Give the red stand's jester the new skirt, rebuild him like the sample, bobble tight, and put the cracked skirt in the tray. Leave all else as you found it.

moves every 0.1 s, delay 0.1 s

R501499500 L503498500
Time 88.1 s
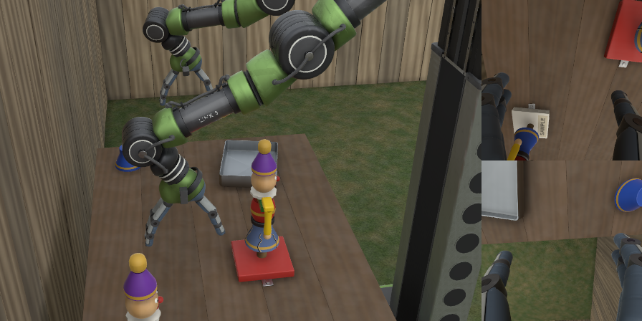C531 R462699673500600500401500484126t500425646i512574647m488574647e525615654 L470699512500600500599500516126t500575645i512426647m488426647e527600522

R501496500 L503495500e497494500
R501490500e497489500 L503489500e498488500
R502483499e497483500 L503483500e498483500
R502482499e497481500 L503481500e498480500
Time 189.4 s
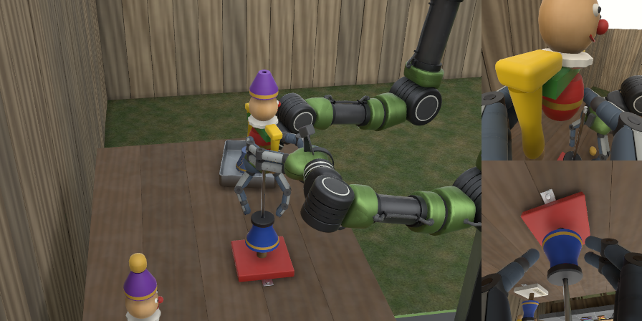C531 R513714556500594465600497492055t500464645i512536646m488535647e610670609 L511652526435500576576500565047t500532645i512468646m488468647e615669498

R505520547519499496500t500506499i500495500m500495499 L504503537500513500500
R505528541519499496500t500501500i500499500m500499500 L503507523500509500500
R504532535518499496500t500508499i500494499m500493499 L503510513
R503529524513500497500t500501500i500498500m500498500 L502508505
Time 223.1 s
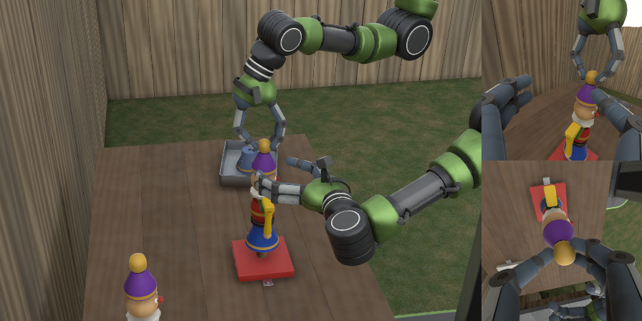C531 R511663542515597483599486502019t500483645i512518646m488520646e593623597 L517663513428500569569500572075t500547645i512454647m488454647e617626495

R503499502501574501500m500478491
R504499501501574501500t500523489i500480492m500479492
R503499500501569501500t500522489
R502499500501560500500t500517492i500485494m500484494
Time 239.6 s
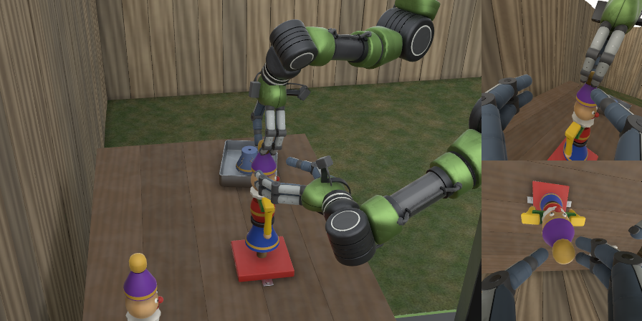C531 R511664543489597480541486410035t500474645i512526647m488525647e592621591 L517663513428500569569500572075t500547645i512454647m488454647e617626495

R499499501500460500500t500503501i500495500m500495500
R499499501500460500500t500509501i500494500m500494500
R499500501500462501500m500494500
R500499501499475501500t500506500i500494500m500494500
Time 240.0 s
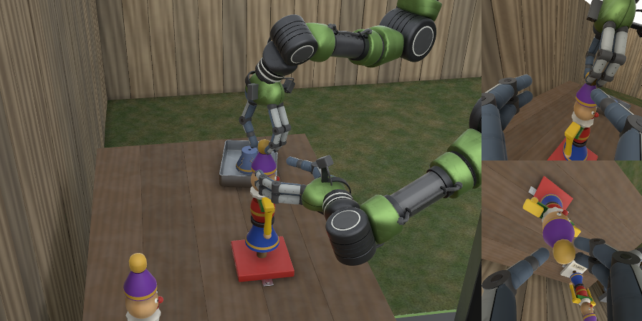C531 R511664543500598478578486438029t500476646i512523647m488522647e594622594 L517663513428500569569500572075t500547645i512454647m488454647e617626495

R501499501499491501500t500502499i500497499m500498499
R502499501500511500500t500508497i500493498m500493498
R502499502500526500500t500515493i500488495m500488495
R502499502500535500500t500518492i500486495m500485494
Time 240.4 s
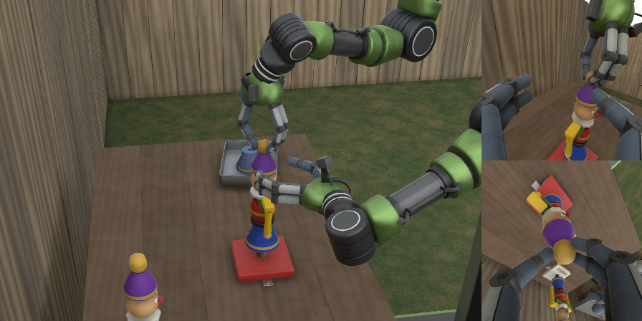C531 R511664543504597478587486453021t500482646i512520647m488519647e595623595 L517663513428500569569500572075t500547645i512454647m488454647e617626495

R503499501500539500500
R503498501500540500500t500519492i500485495m500483494
R503498500500540500500
R501498499500540500500m500482493
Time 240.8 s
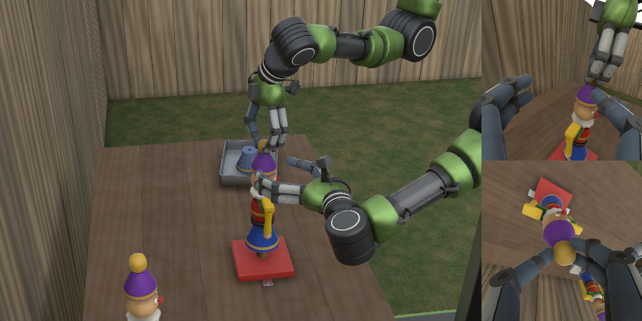C531 R512664543494597478560486421018t500484644i512518646m488519647e594622593 L517663514428500569569500572075t500547645i512454647m488454647e617626495

R500498498500537500500i500489496m500481492
R499498498500527500500
hold
Rt500517493i500492498
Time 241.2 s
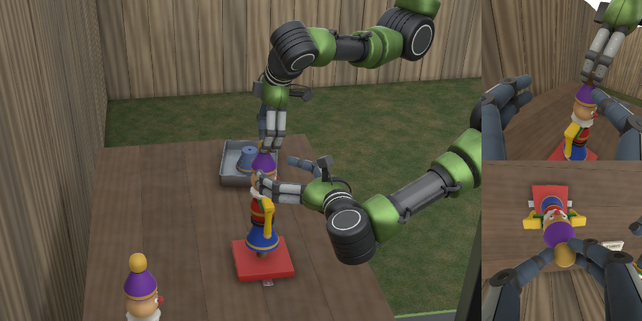C531 R513664543486598483522487403017t500484644i512515645m488520647e591620589 L518663514428500569569500572075t500547645i512454647m488454647e616626495

hold
hold
Rt500509497i500496499m500490497 L504499496500498500500
Rt500501500i500500499m500499500 L508499490500496500500
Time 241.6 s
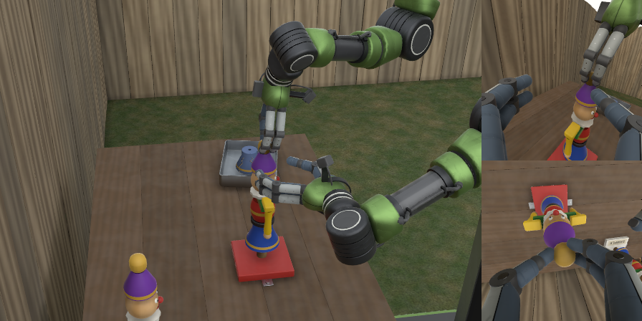C531 R513664543486598484518487403017t500484645i512515646m488520647e591620589 L518663514428500569569500572075t500547645i512454647m488454647e616626495

Rt500499500i500501500m500501500 L513500484500493500500
Rt500498500i500502500m500503500 L517500480500492500500
R498497500499496501500t500497500i500502500m500504500 L518500478500491500500
R498494501499492501500t500492500i500507500m500508500 L519499477500491500500
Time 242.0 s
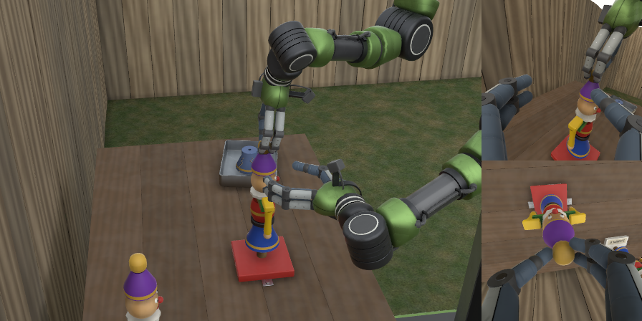C531 R512663543485598484518486403023t500480645i512519646m488522647e590620588 L521663508423500564564500577075t500547645i512454647m488454647e622627496

R499490502500486500500t500482500i500518500m500514500 L517499480500492500500
R501486502500482500500t500476500i500528499m500519499 L514499484500494500500
R502484503500479500500t500482500i500520500m500515499 L509499492500496500500
R503485505500478500500t500491500i500510500
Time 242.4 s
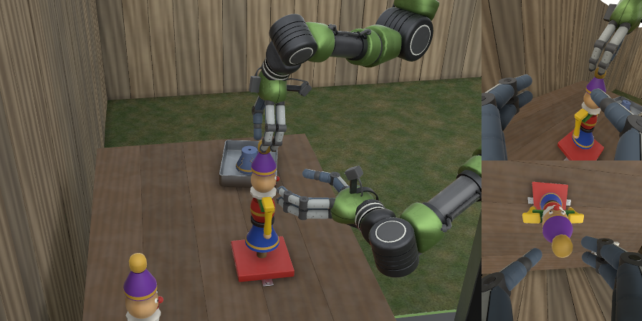C531 R512660543488597481534486407059t500461646i512538646m488537647e591620589 L526663500418500557557500582075t500547645i512454647m488454647e628628499

R506487513500478500500 L502499500
R510490522500478500500
R515493532500479500500
R518495538500479500500
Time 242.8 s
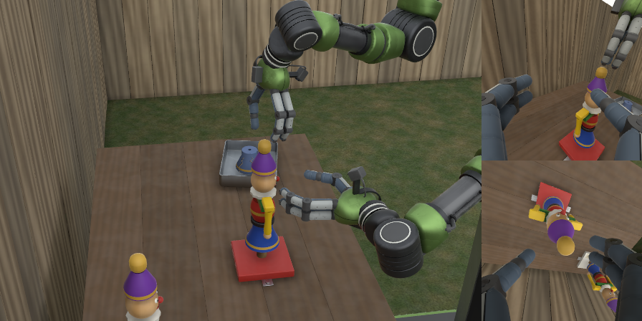C531 R514656547493597479557486419070t500456646i512543646m488543647e594622593 L527663500417500556556500583075t500547645i512454647m488454647e629628499

R520496541500479500500
R521496542500478500500
R520496542500478500500
R519496539500480500500
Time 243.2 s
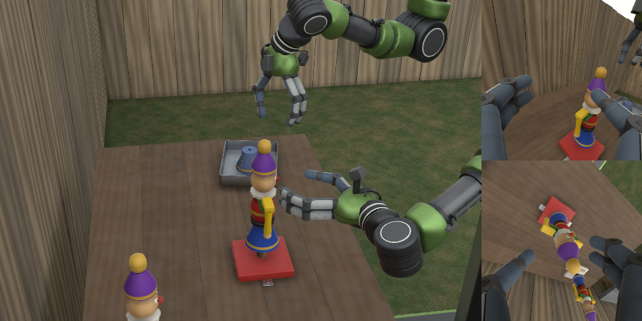C531 R521655561499597478575486436070t500456646i512543646m488543647e603626603 L527662500417500556556500583075t500547645i512454647m488454647e629628499

R515497532500484500500
R511498523500489501500
R507499513500493501500
R504499505500497500500
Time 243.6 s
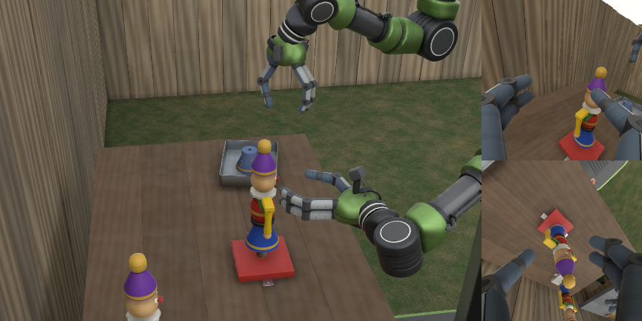C531 R525654571503597478586486451070t500456646i512543646m488543647e611628609 L527662500417500556556500583075t500547645i512454647m488454647e629628499

hold
hold
hold
hold
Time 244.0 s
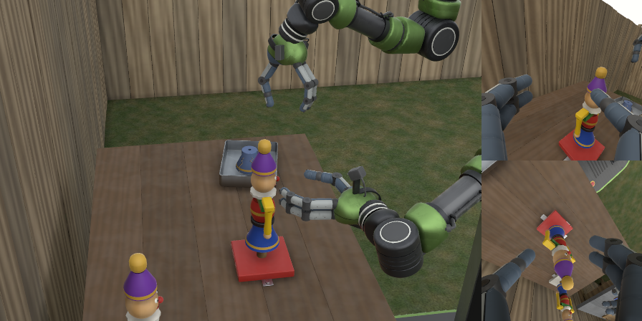C531 R526654572503597478587486452070t500456646i512543646m488543647e612628610 L527663500417500556556500583075t500547645i512454647m488454647e629628499

hold
hold
hold
hold
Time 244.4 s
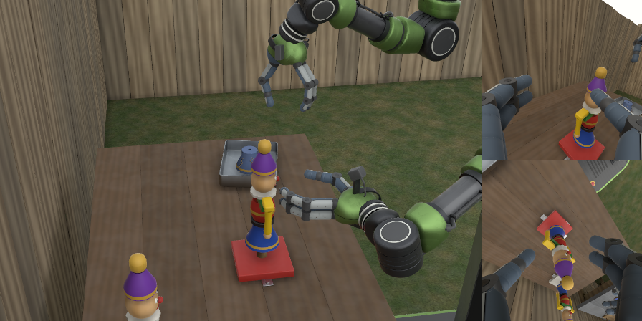C531 R526654572503597478587486452070t500456646i512543646m488543647e612628610 L527662500417500556556500583075t500547645i512454647m488454647e629628499

hold
hold
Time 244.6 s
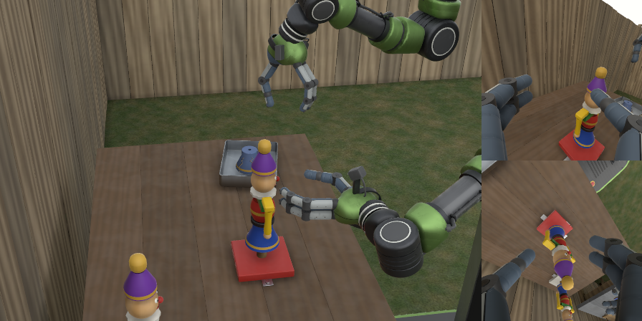C531 R526654572503597478587486452070t500456646i512543646m488543647e612628610 L527663500417500556556500583075t500547645i512454647m488454647e629628499

hold
hold
hold
hold
hold
R501500501
done
